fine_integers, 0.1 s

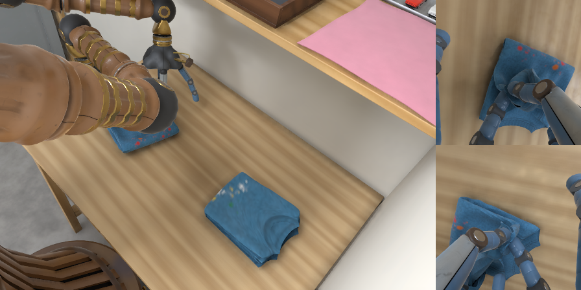R 442 233 900, 2 -16 -99, 54 83 -12, 1, tips 0 -9 179, 115 0 177, 0 12 178, -116 0 177. L 627 172 896, -27 -30 -92, -48 -78 40, 0, tips 0 12 179, 116 0 177, -1 -8 179, -116 0 177. Base. Camera 118 -548 1756, 47 41 -78, 73 -68 8
44208,23346,90028,8594,29477,-2214,105,0,-879,17924,11536,-19,17717,1,1186,17816,-11571,2,17672,62743,17240,89556,26465,-7788,-2583,48,0,1249,17899,11565,2,17722,-71,-759,17949,-11585,1,17665,0,0,0

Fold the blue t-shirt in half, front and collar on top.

44279,23549,88844,8706,29443,-2662,0,0,116,17360,11527,-19,17725,-11,-98,17147,-11560,2,17674,62765,17340,88570,26098,-7712,-2639,0,0,279,17368,11587,3,17643,17,799,16986,-11553,1,17680,11,2,-4
